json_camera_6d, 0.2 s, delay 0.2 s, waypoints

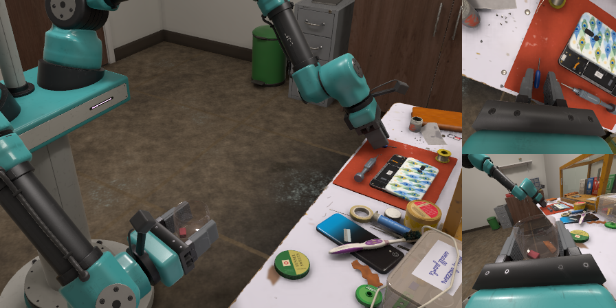R -56 113 756, 71 -51 48, 70 39 -61, 56. L 364 -36 1129, 55 78 29, -31 51 -80, 22. Camera 1355, 0 -84 -54
{"right": {"position": [-0.056, 0.113, 0.756], "rotation": [-0.126, -0.765, -0.631, 0.695, 0.386, -0.606], "gripper": 0.056}, "left": {"position": [0.364, -0.036, 1.129], "rotation": [0.775, -0.355, -0.523, -0.308, 0.511, -0.802], "gripper": 0.022}}

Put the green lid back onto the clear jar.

{"right": {"position": [-0.057, 0.113, 0.755], "rotation": [-0.125, -0.766, -0.630, 0.694, 0.387, -0.607], "gripper": 0.046}, "left": {"position": [0.358, -0.059, 1.111], "rotation": [0.775, -0.359, -0.520, -0.304, 0.511, -0.804], "gripper": 0.040}}
